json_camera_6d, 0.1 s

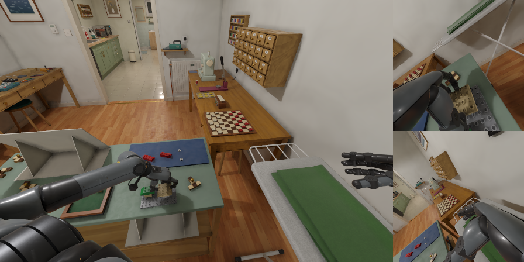R 366 91 356, -78 13 62, 57 -27 78, 96, tips 17 -13 122, 29 106 124, 6 107 125, -18 107 121. L -147 263 704, 1 82 58, -95 19 -26, 32, tips 16 -13 110, 27 -78 109, 6 -45 63, -14 -42 56. Camera 684, 0 -80 -60
{"right": {"position": [0.366, 0.091, 0.356], "rotation": [-0.269, -0.953, -0.140, 0.568, -0.275, 0.776], "gripper": 0.096, "thumb": [0.017, -0.013, 0.122], "index": [0.029, 0.106, 0.124], "middle": [0.006, 0.107, 0.125], "ring": [-0.018, 0.107, 0.121]}, "left": {"position": [-0.147, 0.263, 0.704], "rotation": [0.321, 0.545, -0.775, -0.947, 0.193, -0.256], "gripper": 0.032, "thumb": [0.016, -0.013, 0.110], "index": [0.027, -0.078, 0.109], "middle": [0.006, -0.045, 0.063], "ring": [-0.014, -0.042, 0.056]}}

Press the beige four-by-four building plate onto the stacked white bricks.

{"right": {"position": [0.366, 0.090, 0.358], "rotation": [-0.269, -0.953, -0.138, 0.569, -0.273, 0.776], "gripper": 0.096, "thumb": [0.017, -0.013, 0.122], "index": [0.029, 0.106, 0.124], "middle": [0.006, 0.107, 0.125], "ring": [-0.018, 0.107, 0.121]}, "left": {"position": [-0.147, 0.266, 0.706], "rotation": [0.317, 0.545, -0.777, -0.949, 0.191, -0.253], "gripper": 0.017, "thumb": [0.018, -0.026, 0.109], "index": [0.026, -0.067, 0.107], "middle": [0.006, -0.045, 0.064], "ring": [-0.013, -0.042, 0.056]}}
